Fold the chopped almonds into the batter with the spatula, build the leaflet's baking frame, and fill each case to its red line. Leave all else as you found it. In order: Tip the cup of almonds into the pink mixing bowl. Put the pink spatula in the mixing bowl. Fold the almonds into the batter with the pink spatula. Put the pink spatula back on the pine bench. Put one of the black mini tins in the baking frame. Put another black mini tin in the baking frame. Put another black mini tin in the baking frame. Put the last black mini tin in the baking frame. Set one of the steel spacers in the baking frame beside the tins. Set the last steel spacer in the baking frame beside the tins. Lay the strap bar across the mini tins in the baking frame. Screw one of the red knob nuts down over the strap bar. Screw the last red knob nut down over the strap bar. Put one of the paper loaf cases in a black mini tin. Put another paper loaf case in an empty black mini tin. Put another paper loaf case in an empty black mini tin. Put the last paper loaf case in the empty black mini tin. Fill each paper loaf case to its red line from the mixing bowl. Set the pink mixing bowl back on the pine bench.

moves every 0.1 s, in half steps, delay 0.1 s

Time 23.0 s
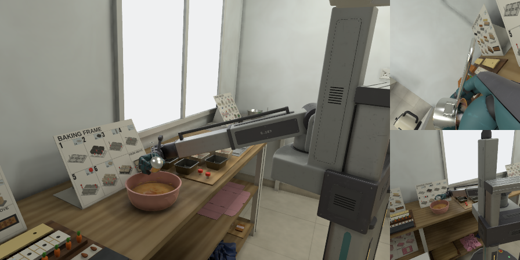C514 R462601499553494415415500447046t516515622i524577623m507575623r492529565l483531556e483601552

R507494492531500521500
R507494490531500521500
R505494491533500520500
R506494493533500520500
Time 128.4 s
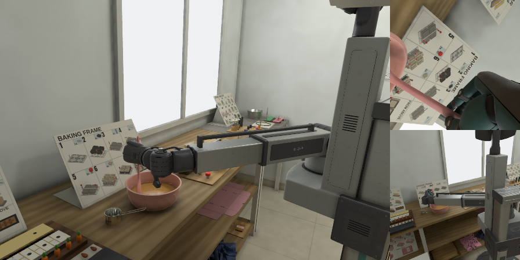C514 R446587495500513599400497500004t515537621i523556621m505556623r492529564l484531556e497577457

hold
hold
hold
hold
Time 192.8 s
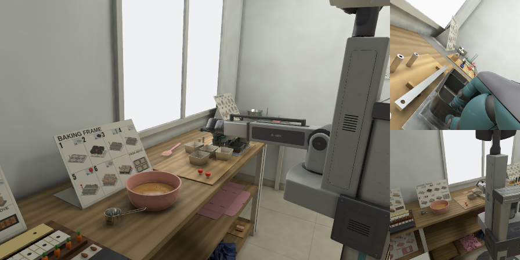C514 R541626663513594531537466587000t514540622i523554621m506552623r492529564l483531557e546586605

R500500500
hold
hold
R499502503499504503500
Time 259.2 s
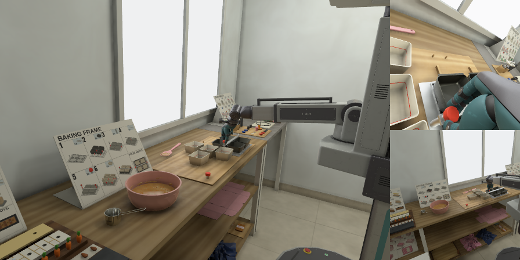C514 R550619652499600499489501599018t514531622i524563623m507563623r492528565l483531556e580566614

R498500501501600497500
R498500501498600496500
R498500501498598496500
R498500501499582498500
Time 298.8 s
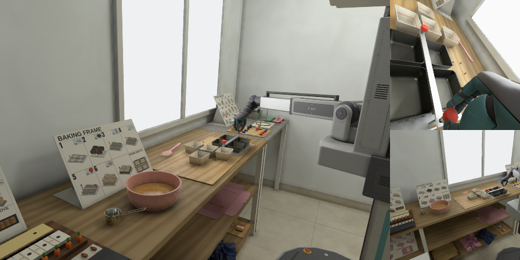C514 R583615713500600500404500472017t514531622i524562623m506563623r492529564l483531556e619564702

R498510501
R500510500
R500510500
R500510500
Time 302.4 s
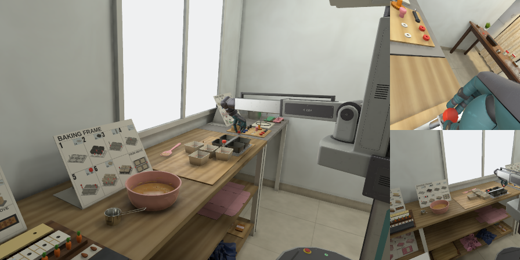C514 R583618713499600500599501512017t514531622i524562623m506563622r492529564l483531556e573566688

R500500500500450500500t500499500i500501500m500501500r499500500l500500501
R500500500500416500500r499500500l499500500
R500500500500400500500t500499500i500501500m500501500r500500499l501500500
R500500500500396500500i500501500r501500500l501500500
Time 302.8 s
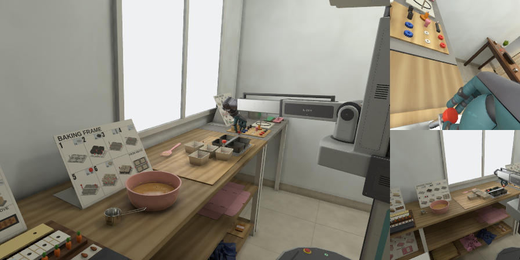C514 R583618713499600500590501544020t514529623i524563623m505564623r492529565l482531557e577565680

R500500500503396501500t500497500i500503500m500503500l501500500
R500500500503396501500t500494499i499508500m500507500r500500503l500500502
R500500500501396502500r499501506l500500508
R503500501501396502500t501497499m501504500l500499508
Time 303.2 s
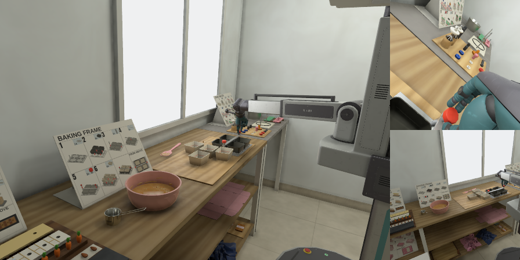C514 R583618713500600499525501597029t514525622i524569623m505569623r493529566l483531557e598565667

R503500501502394504500t501500500i500501500m501500500l500501507
R501500502502394504500r500500505l500501503
R501498502501396502500r500500505l500501503
R501498502501398502500
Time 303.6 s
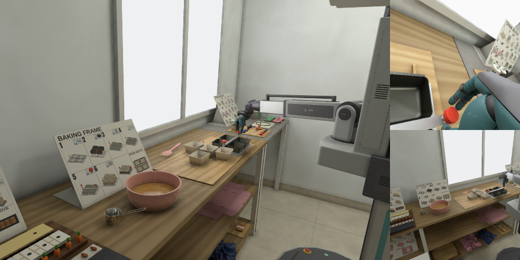C514 R583618713501600499450501587033t515524622i524571623m506571623r492530573l482531565e615565672

R500500504500396504500r499502503l500501506
R500500504499394503500
R499498503499394503500l500501502
R499498503499398503500m500501500l500501501
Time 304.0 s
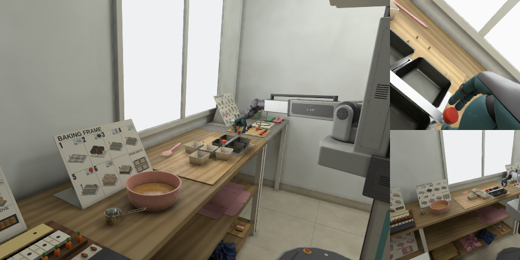C514 R583618713501600501404501528032t515524622i524571623m506571623r491532578l482532570e622565689

R499500503499416503500
R499500503498438501500
R501500502498466501500r500499500l500500501
R501500502
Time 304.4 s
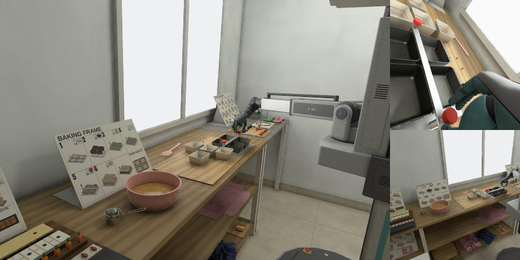C514 R583618713499600501404500473033t515524622i524571623m506571623r491532578l482533570e620566702

R500500500497498499500
R498500501497500499500r500500499
hold
Rt500502500i500496500m500499500
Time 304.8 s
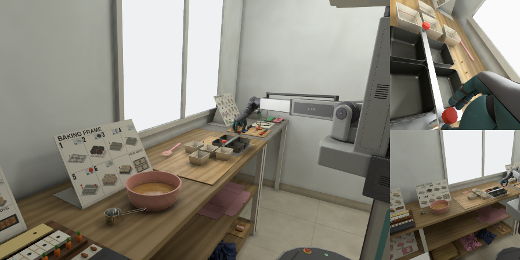C514 R583618713499600500404499471033t515524622i524571623m506572623r491531579l482532570e619566703

Rt500505500i500493500m500495500
Rt500505500i500493500
Rt500505500i500493499m500495500
Rt500505500i500493499m500495500
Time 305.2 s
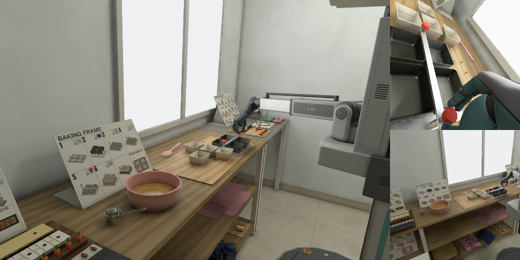C514 R583618713499600500404499471023t515528622i524565623m506567623r491531578l482532570e619566703

Rt500499500i500499500m500495500
Rm500495500
R500500500t500499499m500498500
Rt501510497i499495499m500497498r500500498l501500500
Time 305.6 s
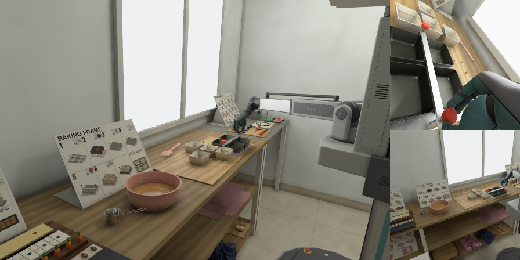C514 R583618713499600500404499471021t515527623i524563623m506563623r491531578l482532570e619566703

Rt501517495i499492498m499495497r500499496l501499496
R501500502500502500500t501515496l502499496
R500500500500516500500t501515496i499492498m500494498r500499496l502499496
R500500500500536500500i498491498m500494498r500499496l502500496
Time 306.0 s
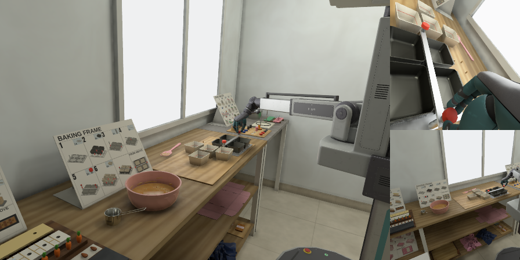C514 R583618713499600500404499472018t515530622i524563623m506562622r491531576l482531567e619566702

R500500500500564500500t502515495r500499496l501499496
R500500500500588500500t503516495i498491498m500493497r500499496l501499496
R500500500500598500500t503518494i498489498m500492497r500499496l500499496
R501500502500600500500t504520493i498489497m500491496r500499496
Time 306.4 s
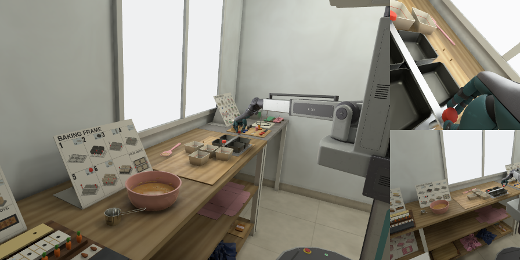C514 R583618713500600499401500516017t514530622i524562623m506563622r491530572l484530562e622566691

R501500502502600499500r500499496l500500498
R500500500502600499500r500499496l500501498
R500500500502600499500i498488497r500500496
R500500500499600498500
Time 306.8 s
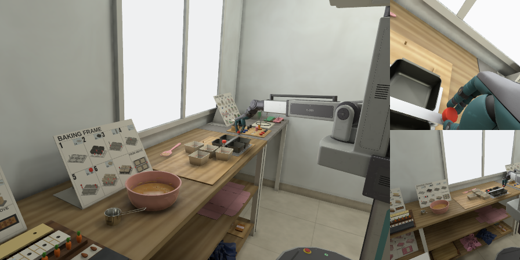C514 R583618713499600499445500583017t514531622i524563623m507563622r492528567l483530558e614565670

R500500500499602498500r500500497
R500500500501602497500
R500500500501602497500
R500500500499602498500
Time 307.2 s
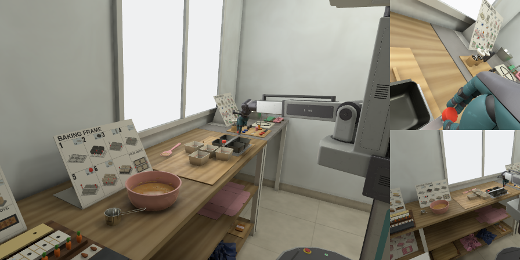C514 R583618713498600499516501599017t515531622i524563623m507563622r492528565l483531557e597565667

R500500500499600498500
R500500500498600496500
R500500500497602497500
R500500500497598497500
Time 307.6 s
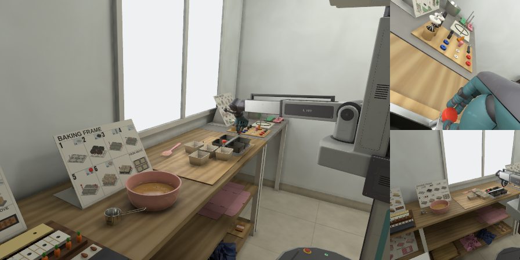C514 R583618713498600500572501569017t515531622i524562623m507562622r492528565l483531557e584565673

R500500500497582497500
R500500500499560498500
R500500500499534498500
hold
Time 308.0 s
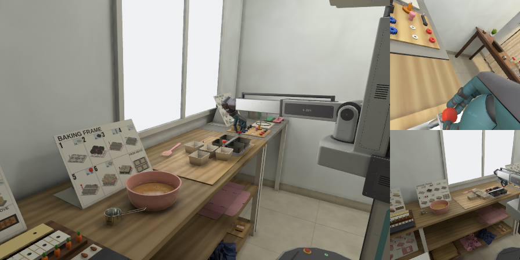C514 R583618713499600501599501513017t515531622i524562623m507562622r492528565l483531557e573566687

hold
hold
hold
R500500500500496500500t502510497i499494499m499496499
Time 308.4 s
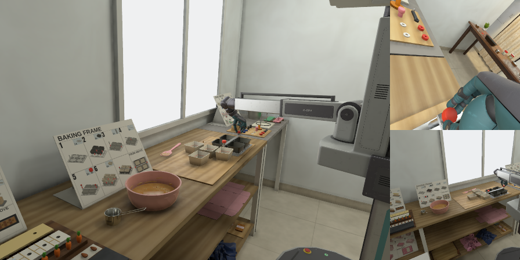C514 R583618713500600500599500511017t515531622i524562623m507562622r492528565l483531557e573566688

R500500500500484500500t499500500i501500500m501500500r500500499
R500500500501450502500t500499500i500501500m500501500r500500499
R501500502501416502500r499500500
R500500500500400500500t500500499i499501500m500501499r499500500
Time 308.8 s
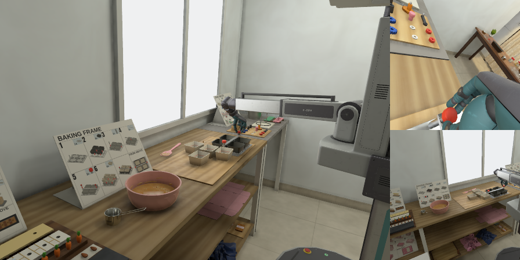C514 R583618713499600500594501535020t515529622i525564623m507564623r492528565l483531557e577566679

R500500500500396500500t500499500i500501500m500501500r500500499
R500500500503394501500t500495500i500505500m500505500r501500500l500500501
R500500500503394501500t500494500i499508499m500508500r500501505l500500502
R500500500501396502500t500496500m500506500r500501506l500500509
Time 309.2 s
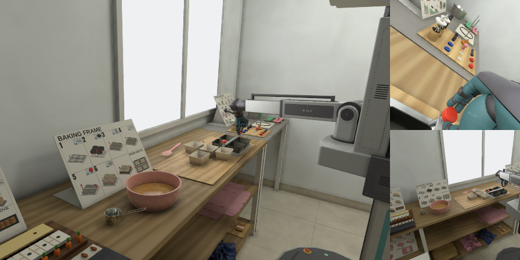C514 R583618713500600499543501590026t515526622i524567623m507567622r492528566l483531557e593565667

R501500502501396502500t500499500i500503500m500502501l500500506
R501498502502394504500r500501504l500500507
R502498504502394504500i500499500r500501503l500500505
R502498504502396504500r500501503
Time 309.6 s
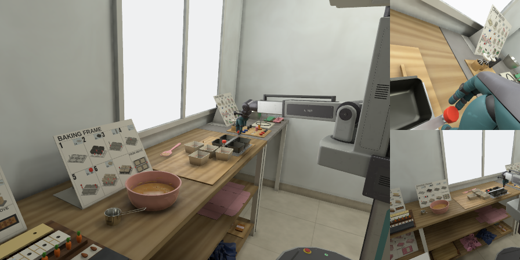C514 R583618712500600499477501597033t515524622i524572623m507571623r492529573l483531564e607565667

R500500504501396502500r500501503
R500498504501396502500r500501503l500501502
R498498505500396504500l500501502
R499498503499394503500l500501502
